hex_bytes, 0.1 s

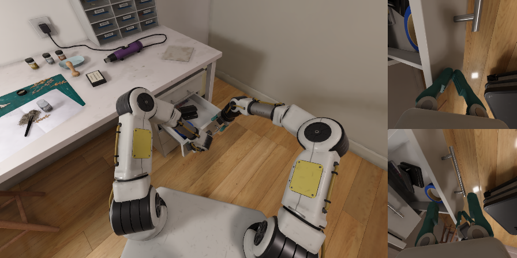R 125 632 515, -32 92 22, 61 38 -70, 55. L -15 722 438, -28 86 42, 40 50 -77, 0. Camera 793, 0 80 61, 100 0 0

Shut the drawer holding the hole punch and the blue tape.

8008008008008008003CA7CF73E87C8287F07EEFFF
